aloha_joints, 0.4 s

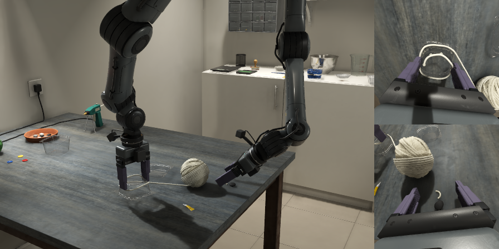R joints 0 1 -117 35 62 -34 -109, 176 -35 33, 76 12 -64, 16 -99 0, 88. L joints 36 26 -87 60 -44 -28 -84, 375 198 61, 0 0 -100, -26 -97 0, 75. Torso joints 697. Base. Camera -388 1091 592, 51 -81 -29, -85 -53 -2
[0.635, 0.447, -1.520, 1.045, -0.764, -0.488, -1.468, 0.80, 0.007, 0.024, -2.048, 0.615, 1.077, -0.592, -1.894, 0.94, 0.697, 0.000, 0.000, 0.000]

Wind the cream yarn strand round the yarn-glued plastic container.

[0.504, 0.425, -1.212, 0.984, -0.786, -0.605, -0.867, 0.77, 0.007, 0.024, -2.048, 0.615, 1.077, -0.592, -1.895, 0.94, 0.697, 0.000, 0.000, 0.000]
